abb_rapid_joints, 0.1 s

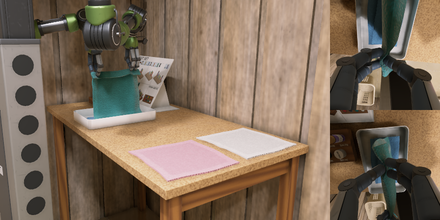R joints -31 0 110 27 -81 133, 425 35 1037, 5 -3 -100, -17 -98 2, 0, tips 0 -8 143, 12 8 145, -12 9 145. L joints -26 -29 131 37 -87 108, 257 65 1017, 6 0 -100, -18 -98 -1, 0, tips 0 5 140, 12 -11 145, -12 -11 145. Torso joints 811. Base. Camera -479 -1083 1167, 69 69 -22, 71 -71 1
T_ROB_R: MoveAbsJ [-31.0,0.1,110.2,26.8,-81.3,132.6], vmax, fine, tool0;
T_ROB_R: g_MoveTo 0.1;
T_ROB_R: Set_thumb [0.0,-8.2,143.0];
T_ROB_R: Set_index [11.5,8.3,145.1];
T_ROB_R: Set_middle [-11.5,9.5,145.2];
T_ROB_L: MoveAbsJ [-26.3,-28.8,130.8,36.8,-86.7,107.7], vmax, fine, tool0;
T_ROB_L: g_MoveTo 0.0;
T_ROB_L: Set_thumb [0.0,4.7,140.4];
T_ROB_L: Set_index [11.5,-11.5,145.0];
T_ROB_L: Set_middle [-11.5,-10.7,145.1];
Set_torso [811.0];
Set_base [0.0,0.0,0.0];

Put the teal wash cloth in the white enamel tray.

T_ROB_R: MoveAbsJ [-33.6,2.1,105.3,25.9,-77.3,133.5], vmax, fine, tool0;
T_ROB_R: g_MoveTo 0.0;
T_ROB_R: Set_thumb [0.0,1.9,138.0];
T_ROB_R: Set_index [11.5,0.4,142.0];
T_ROB_R: Set_middle [-11.5,-0.2,141.3];
T_ROB_L: MoveAbsJ [-19.7,-30.0,128.9,37.9,-88.0,100.9], vmax, fine, tool0;
T_ROB_L: Set_thumb [0.0,-9.2,133.1];
T_ROB_L: Set_index [11.5,4.4,137.8];
T_ROB_L: Set_middle [-11.5,5.5,137.2];
Set_base [0.1,-0.1,0.0];
